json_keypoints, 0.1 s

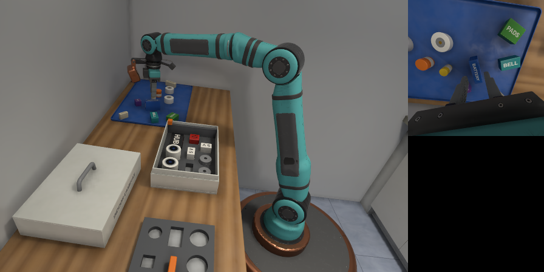R 790 -176 917, 0 0 -100, -54 84 0, 36. Base. Camera 322 850 1442, 16 -82 -55, -96 -26 12
{"arm": {"points": [790.0, -176.0, 1037.0, 804.7, -199.8, 917.0, 774.7, -152.6, 917.0]}, "base": [0.0, 0.0, 0.000]}

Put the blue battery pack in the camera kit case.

{"arm": {"points": [791.5, -175.4, 1021.1, 805.9, -199.2, 901.0, 776.2, -151.7, 901.1]}}
